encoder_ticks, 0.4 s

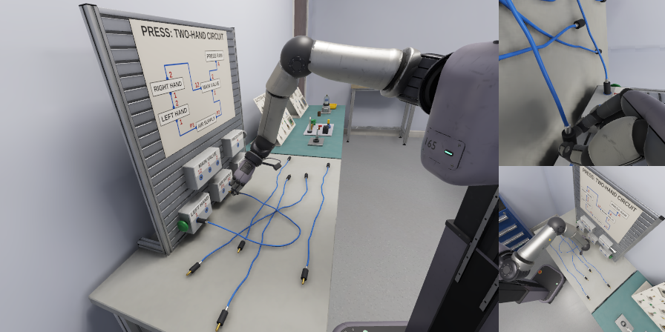R joints 110 9 -25 92 -69 57 -15, 539 -280 61, 52 -18 -83, 34 94 0, 3, tips 14 27 104, 14 49 105, 6 38 52, -8 36 47. Torso joints 824. Base. Camera 437 380 479, 6 -90 -44, -100 -3 -8
3298,2154,1764,3096,1265,2693,1881,3,14,27,104,14,49,105,6,38,52,-8,36,47,824,0,0,2048

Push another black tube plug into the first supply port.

3276,2160,1757,3025,1222,2693,1943,0,16,38,101,15,38,101,6,38,53,-8,35,47,824,0,0,2048
